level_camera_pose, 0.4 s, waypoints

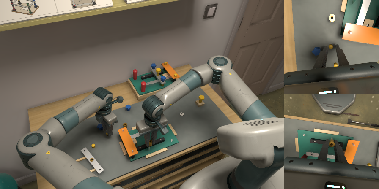R 64 917 567, 0 100 0, -91 0 -41, 20. L -150 963 658, 0 100 0, 67 0 -74, 31. Base. Camera 1014, 2 72 69, 100 -3 0
R516729392500600500409500459020 L462741414500600500567500426031 B500500500

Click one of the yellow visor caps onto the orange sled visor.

R516734392500600500409500459014 L462746415500600500568500426031 B500501500
